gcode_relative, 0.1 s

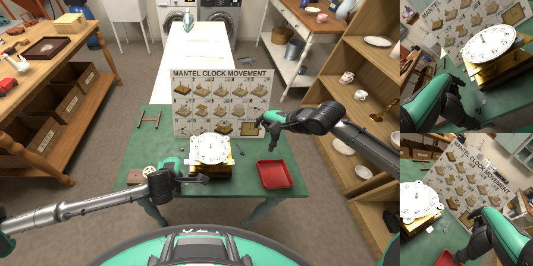R 426 -220 1031, 0 6 -100, 96 28 2, 60, tips 15 -5 124, 15 97 125, 6 43 74, -10 40 66, -22 39 60. L 325 77 916, 1 -4 -100, -100 -8 -1, 62, tips 15 5 124, 15 -99 126, 7 -43 74, -10 -40 66, -22 -39 60. Base. Head 0 52. Camera 76 -1 1489, 62 0 -78, 0 -100 0

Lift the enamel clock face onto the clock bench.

T1 G91 G1 X-2.1 Y20.0 Z-4.5 A2.8 B0.9 C-3.5 S43.4
T1 M100 (thumb) 0.1 1.6 0.2
T1 M100 (index) 0.0 -3.1 0.3
T2 G91 G1 X17.1 Y-5.2 Z21.2 A-3.0 B0.0 C-1.0 S45.9
T2 M100 (thumb) 0.1 -2.2 -0.2
T2 M100 (index) 0.0 1.1 -0.1
